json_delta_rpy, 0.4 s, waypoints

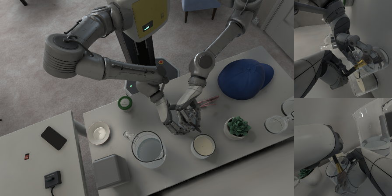R 624 -261 55, 68 53 -51, 61 -79 0, 70, tips 12 9 134, 25 94 135, 6 95 135, -11 92 131. L 666 -276 123, 82 -30 -48, 33 94 -3, 8, tips 16 -36 134, 26 -60 136, 7 -61 135, -11 -46 60. Camera 740 -468 773, -39 19 -90, 65 75 -13

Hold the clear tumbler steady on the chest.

{"right": {"position": {"x": -0.1, "y": -0.1, "z": -0.2}, "rotation": {"roll": -0.1, "pitch": -0.1, "yaw": 0.0}, "grip": 0.53, "thumb": {"thumb_x": 0.9, "thumb_y": 15.7, "thumb_z": -1.0}, "index": {"index_x": 0.0, "index_y": -10.2, "index_z": -0.1}, "middle": {"middle_x": 0.1, "middle_y": -4.4, "middle_z": -0.8}, "ring": {"ring_x": 0.1, "ring_y": -2.9, "ring_z": -0.1}}, "left": {"position": {"x": 0.3, "y": 0.0, "z": -0.1}, "grip": 0.00, "thumb": {"thumb_x": -1.0, "thumb_y": -14.1, "thumb_z": -4.6}, "index": {"index_x": -1.2, "index_y": 6.9, "index_z": -2.2}, "middle": {"middle_x": -1.0, "middle_y": 6.3, "middle_z": -2.5}, "ring": {"ring_x": 0.0, "ring_y": 0.8, "ring_z": 0.6}}}
